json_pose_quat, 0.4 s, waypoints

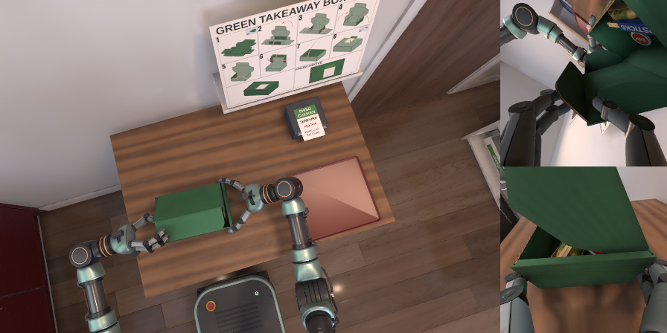R 542 -106 39, 4 86 -52, 100 -5 0, 126, tips 0 -82 140, 12 85 139, -12 83 141. L 516 84 171, 8 -99 8, 85 2 -52, 33, tips 0 22 144, 12 -31 147, -12 -26 147. Base. Camera 423 -159 1147, 20 -5 -98, -25 -97 0
{"right": {"position": [0.542, -0.106, 0.039], "rotation": [0.340, -0.632, -0.599, -0.356], "gripper": 0.126, "thumb": [0.000, -0.082, 0.140], "index": [0.012, 0.085, 0.139], "middle": [-0.012, 0.083, 0.141]}, "left": {"position": [0.516, 0.084, 0.171], "rotation": [0.385, 0.307, 0.603, -0.628], "gripper": 0.033, "thumb": [0.000, 0.022, 0.144], "index": [0.012, -0.031, 0.147], "middle": [-0.012, -0.026, 0.147]}, "base": [0.000, 0.000, 0.000]}

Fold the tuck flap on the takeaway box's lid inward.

{"right": {"position": [0.541, -0.105, 0.039], "rotation": [0.341, -0.629, -0.602, -0.356], "thumb": [0.000, -0.070, 0.145], "index": [0.012, 0.078, 0.142], "middle": [-0.012, 0.061, 0.149]}, "left": {"position": [0.529, 0.084, 0.168], "rotation": [0.405, 0.345, 0.599, -0.599], "gripper": 0.037, "thumb": [0.000, 0.028, 0.146], "index": [0.012, -0.024, 0.146]}}
